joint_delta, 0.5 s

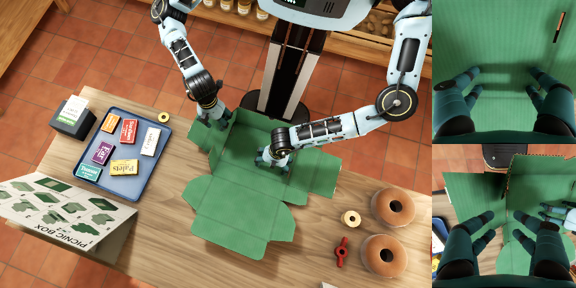R joints 25 42 -41 112 55 -93 -42, 405 -167 1009, 0 18 -98, 2 98 18, 30, tips 19 -23 131, 19 23 131, -19 23 131, -19 -23 131. L joints 63 16 -105 74 67 -61 -23, 441 54 876, 3 0 -100, 0 100 0, 81, tips 19 49 131, 19 -48 131, -19 -47 131, -19 48 131. Torso joints 890. Base. Camera 797 9 1960, -31 -15 -94, -35 94 -3

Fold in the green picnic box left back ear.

R628370409332409437496499t500501500i500500500m500500500r500500500 L489495493486485517505498t500498501i500501500m500500500r500500500 T499 B500500500
